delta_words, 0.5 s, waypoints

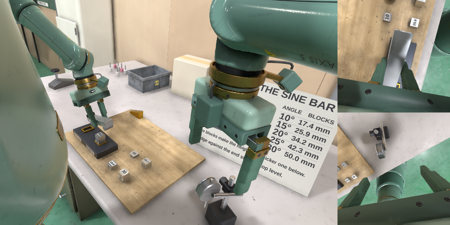R 93 229 258, 0 100 0, 45 0 -89, 110. L -205 404 611, 29 94 -18, -70 8 -71, 30. Camera 514, 4 50 86, 100 -8 0

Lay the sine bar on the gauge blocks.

R right 1 L left 35 down 16 away 14 tipnear 1 cw 1 tipright 3 close 30
